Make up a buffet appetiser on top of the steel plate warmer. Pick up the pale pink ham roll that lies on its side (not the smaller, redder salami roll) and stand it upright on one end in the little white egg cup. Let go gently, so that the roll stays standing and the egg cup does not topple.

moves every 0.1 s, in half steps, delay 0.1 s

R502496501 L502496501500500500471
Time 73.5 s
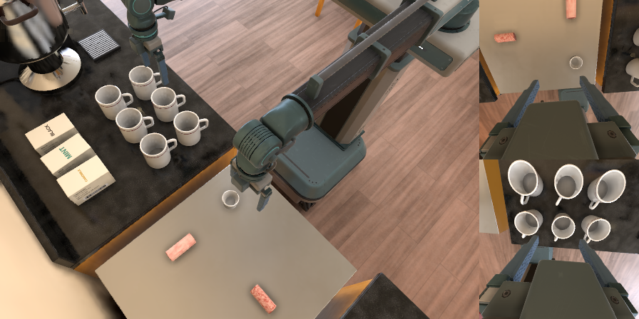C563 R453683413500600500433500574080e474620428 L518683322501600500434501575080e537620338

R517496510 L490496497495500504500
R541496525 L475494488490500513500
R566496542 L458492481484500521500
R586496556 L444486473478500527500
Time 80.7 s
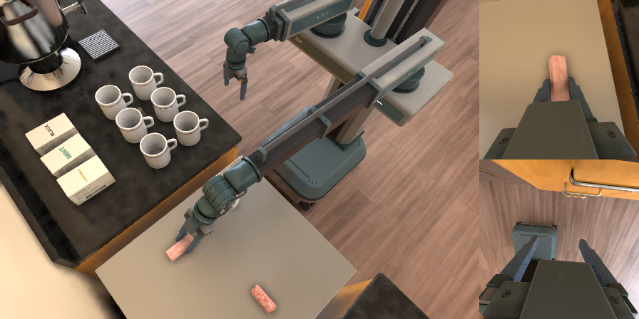C563 R512748451500600500433500574080e533685465 L475738302458584465436500577034e521685338

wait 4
R502494501 L503490502
R502480501e500482500 L503478502e502482501
R502462501e500466500 L502460501e500466500
R502448501e498456499 L502448501e502456501
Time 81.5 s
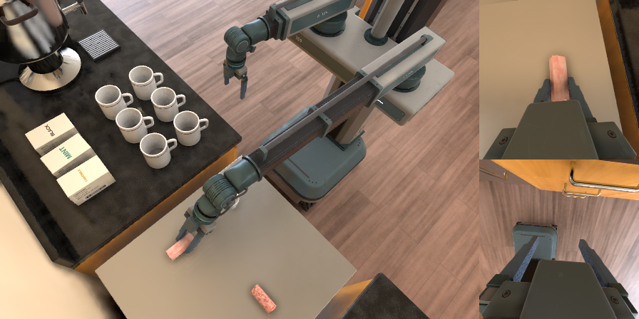C563 R512745451500600500433500574080e533684465 L475736303458584465436500577034e521684339

R502446501e498454499 L502444501e503454502
R502448501e498456499 L502448501e502456501
R500458500e498462499 L502458501500500500500e498462499
R500476500e498478499 L502474501e498478499
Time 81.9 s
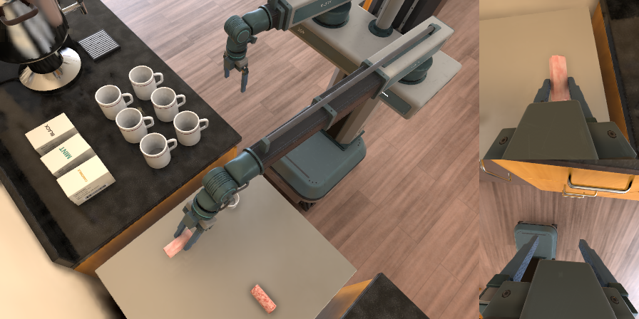C563 R512735451500600500433500574080e533674465 L475725303458584465436500577034e521674339

hold
L500498500
hold
hold
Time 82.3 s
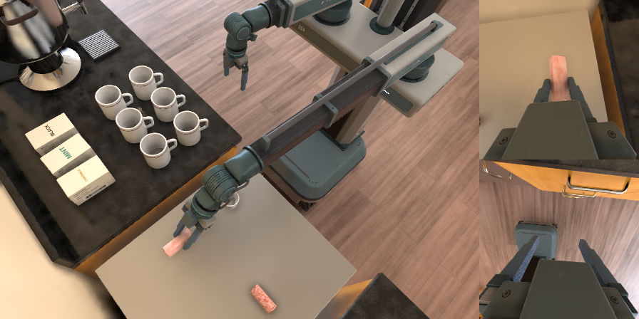C563 R512734451500600500433500574080e533671465 L475724302458584465436500577034e521671339

L505502503509494500500
L508508507520486502500
L509510508528482504500
L512510511529480505500
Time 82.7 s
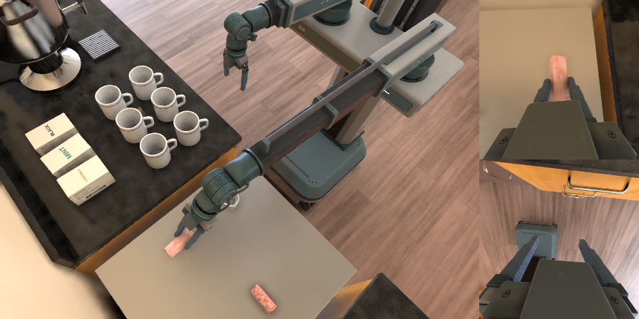C563 R512734451500600500433500574080e533671465 L476725303459587471431492572034e521671337

L514510512530478503500
L513508514531478502500
L514506512533478503500
L514504512533480503500
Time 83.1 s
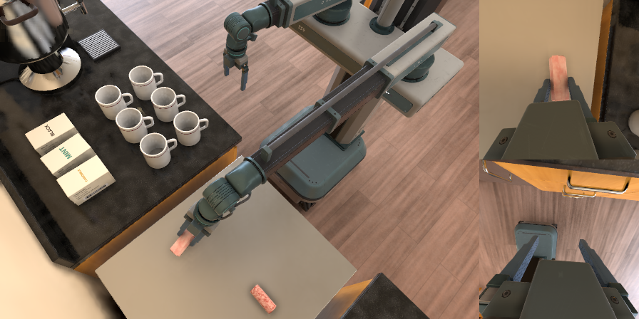C563 R512734451500600500433500574080e533671465 L478728306461591484421476556034e521671331

L514502515531480502500
L516500516532480500500
L518498517532480500500
L518494517532480500500
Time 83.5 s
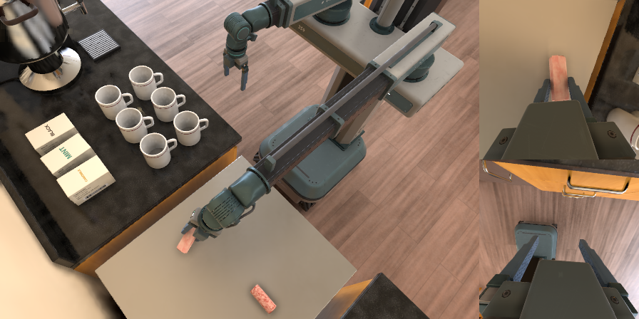C563 R512734451500600500433500574080e533671465 L481729308462592499414465538034e523671325

L519492520533480498500
L521490519533482498500
L523488520533482498500
L522484522534482496500
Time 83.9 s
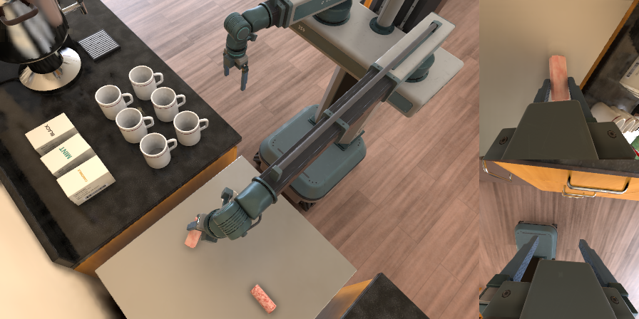C563 R512734451500600500433500574080e533671465 L484728312462591515410460516034e527671319

L524482523532482495500
L526480524532484495500
L526476526535484495500
L526474526536484493500
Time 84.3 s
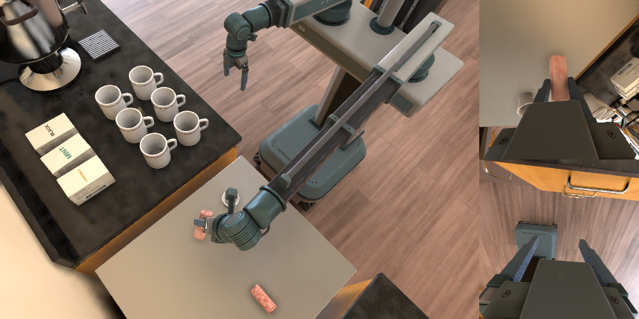C563 R512734451500600500433500574080e533671465 L489725317461587532408461494034e531671314

L530472528534486492500
L532468529534488492500
L532464532534488492500
L534462533534488492500
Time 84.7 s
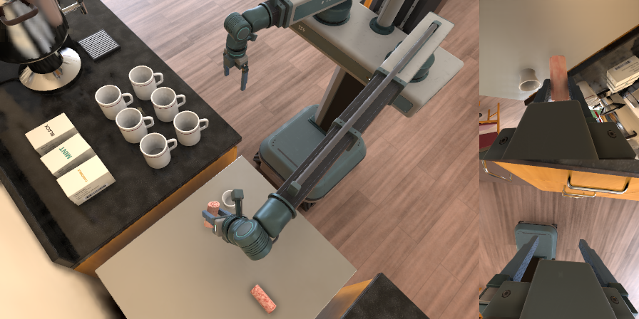C563 R512734451500600500433500574080e533671465 L496719323462577551408472473034e536671310

L538460535535490490500
L538456535535492490500
L538456535535492490500
L536458534531494490500
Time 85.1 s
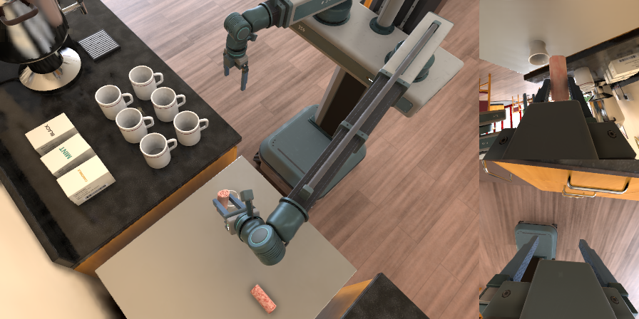C563 R512734451500600500433500574080e533671465 L504712331462564567409488460034e543671307

L532464529526496492500
L522472522519498495500
L513482514
hold
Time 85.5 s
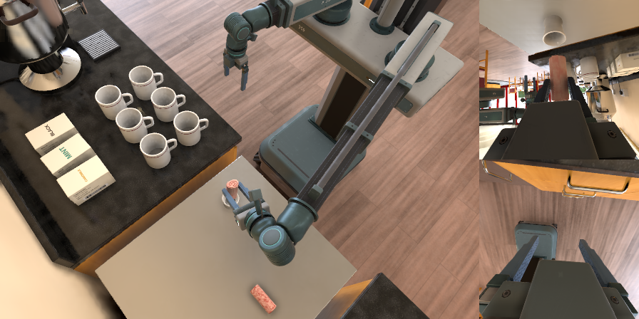C563 R512734451500600500433500574080e533671465 L509705336464555575410500457034e548671307

hold
hold
L498496503
L495496509
hold
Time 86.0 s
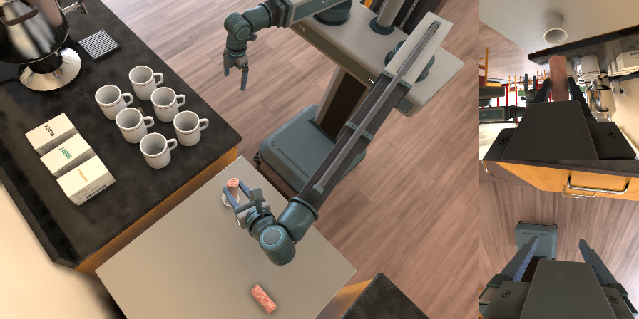C563 R512734451500600500433500574080e533671465 L509705337464554576410500457034e548671308

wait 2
L502498501
R501508503e500510500 L502506501e498510499
R501524503e500526500 L501522503e498526499
R502540501e500540500 L502538501e497540501
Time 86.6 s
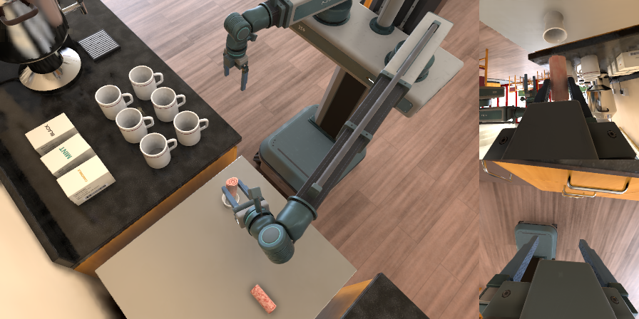C563 R512734451500600500433500574080e533672465 L509706337464554576410500457034e547672308

R502550501e500544500 L502548501e497544501
R502554501e500546500 L502554501e498546503
R502554501e500544500 L501552503e496544502
R502548501e500544500 L501542503e498544499
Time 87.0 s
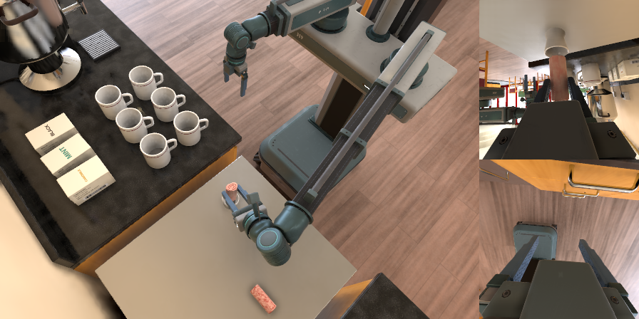C563 R512744451500600500433500574080e533681465 L509716337464555575410500457034e547681309

R502536501e500538500 L502528501e500538496
hold
hold
hold
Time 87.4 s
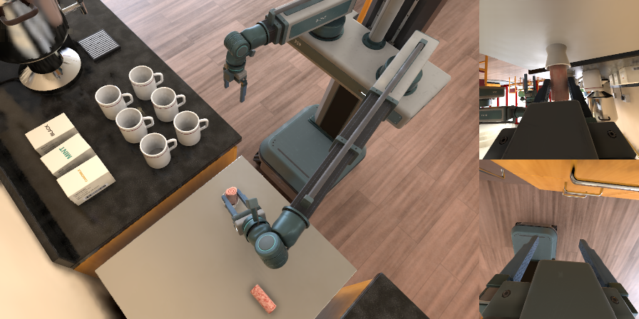C563 R512751451500600500433500574080e533689465 L509723337464554576410500457034e547689308

hold
L502498501500500500520
hold
L501496503
hold
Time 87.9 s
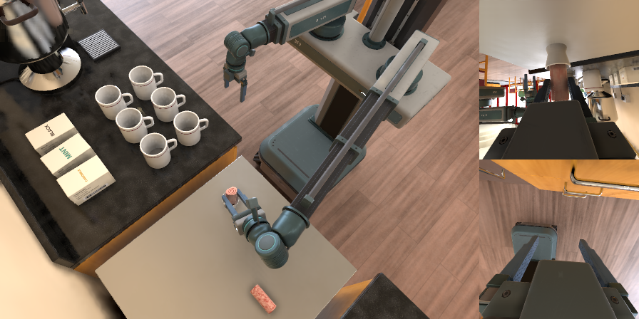C563 R512751451500600500433500574080e533688465 L509723337464554576410500457034e547688308

hold
hold
L502496501500500500526
L504488493503498502500
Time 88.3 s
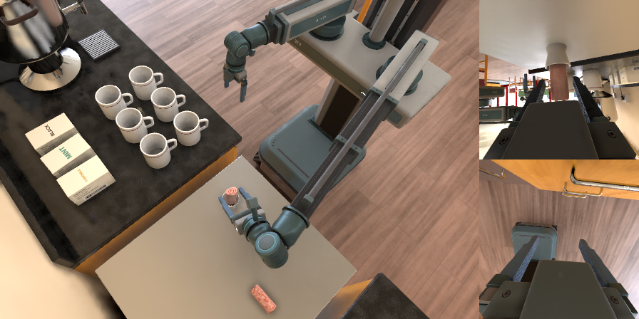C563 R512751451500600500433500574080e533688465 L509723337464554576410500457054e547688308

L508476486510496506500
L514458476517492510500
L519444467524490514500
L520434461528488516500
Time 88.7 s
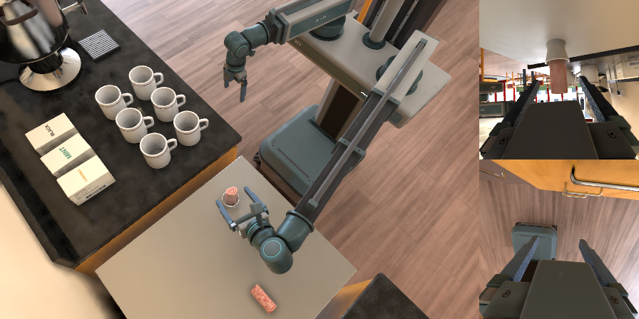C563 R512751451500600500433500574080e533688465 L510718334459547578411500454080e551688304

L520432461528488516500
L520438465524490514500
L516446472521492512500
L509464484513494510500
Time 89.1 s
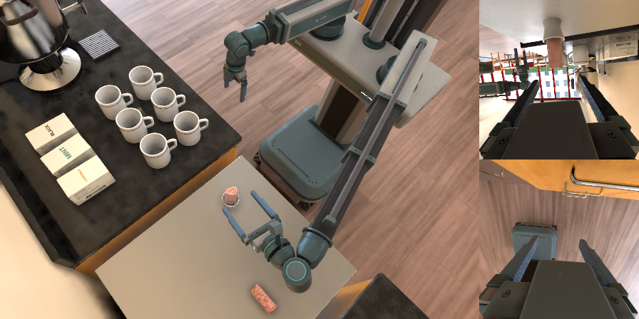C563 R512751451500600500433500574080e533688465 L514706326449527581415500447080e560688295

hold
L502494501
hold
hold
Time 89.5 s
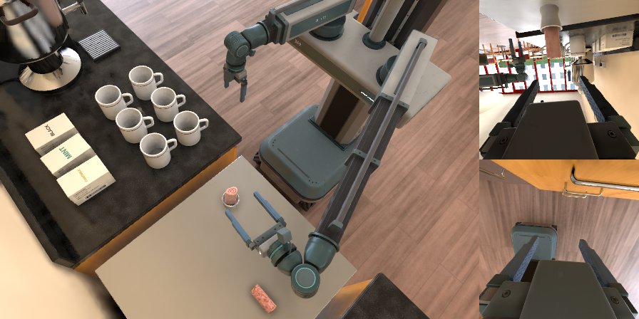C563 R512751451500600500433500574080e533688465 L515701324446520581417500444080e563688293

hold
hold
hold
hold
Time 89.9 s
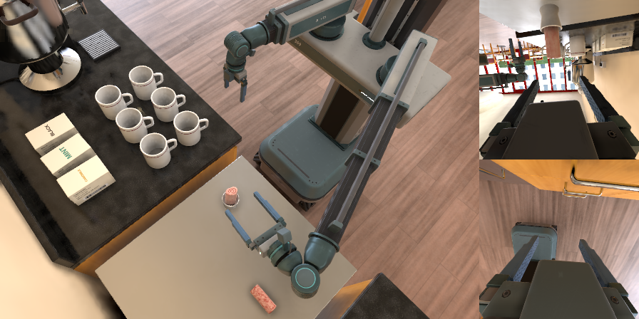C563 R512751451500600500433500574080e533688465 L515701324446520581417500444080e563688293

hold
hold
hold
hold
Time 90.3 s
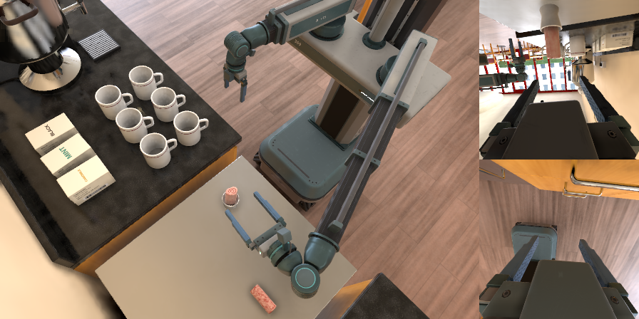C563 R512751451500600500433500574080e533688465 L515701324446520581417500444080e563688293

done
